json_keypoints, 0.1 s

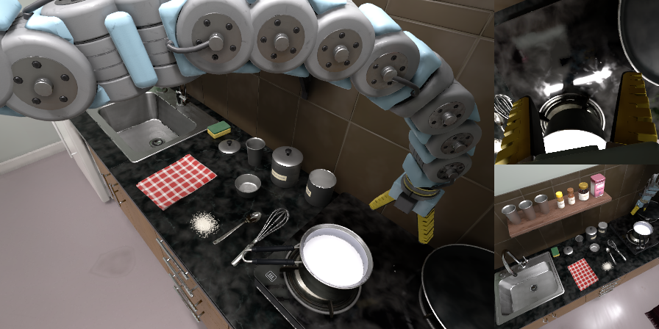R 694 -375 1096, 10 -1 -99, -4 -100 0, 92. Base. Camera 158 -422 1633, 51 54 -67, 74 -67 2
{"arm": {"points": [682.4, -374.2, 1215.3, 696.7, -319.3, 1095.6, 692.1, -431.1, 1096.1]}, "base": [0.0, 0.0, 0.000]}

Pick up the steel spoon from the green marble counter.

{"arm": {"points": [678.8, -328.2, 1196.9, 696.1, -273.7, 1077.5, 691.0, -385.5, 1078.2]}}
